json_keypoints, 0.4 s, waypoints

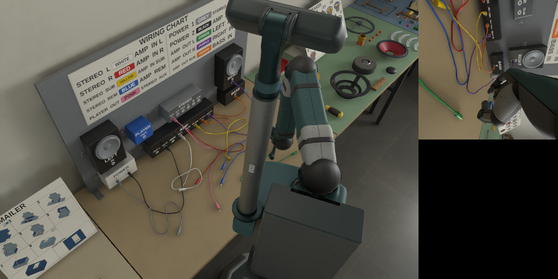R 517 198 94, 59 -22 -77, 46 88 10, 10, tips 17 29 107, 18 65 108, 7 43 74. Base. Camera -579 94 1326, 60 23 -77, 36 -93 0
{"arm": {"points": [446.0, 224.0, 186.8, 510.2, 184.2, 92.4, 524.3, 210.8, 95.5], "thumb": [17.5, 29.1, 106.9], "index": [17.7, 65.4, 108.0], "middle": [6.5, 43.4, 74.3]}, "base": [0.0, 0.0, 0.000]}

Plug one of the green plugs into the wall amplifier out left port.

{"arm": {"points": [476.7, 199.2, 150.7, 547.7, 147.9, 67.3, 560.9, 175.1, 67.3], "thumb": [17.5, 29.0, 106.9], "index": [17.6, 65.5, 108.1], "middle": [6.5, 43.4, 74.4]}}
